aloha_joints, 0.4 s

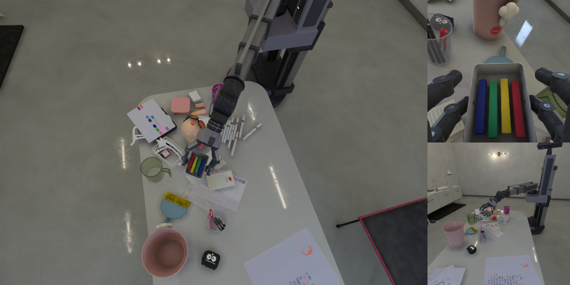R joints -56 147 147 -11 -36 83, 611 795 168, 54 61 -58, 84 -47 29, 82, tips 18 -49 147, 18 49 147, -18 40 148, -18 -40 148. Torso joints 430. Camera 658 1118 1009, -14 -43 -89, -97 22 4
[-0.985, 0.147, 0.147, -0.195, -0.633, 1.446, 0.65, 0.018, -0.049, 0.147, 0.018, 0.049, 0.147, -0.018, 0.040, 0.148, -0.018, -0.040, 0.148, 0.430]

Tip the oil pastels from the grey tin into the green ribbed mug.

[-0.879, 0.165, 0.165, -0.146, -0.633, 1.106, 0.65, 0.018, -0.049, 0.146, 0.018, 0.050, 0.147, -0.018, 0.031, 0.147, -0.018, -0.030, 0.147, 0.430]
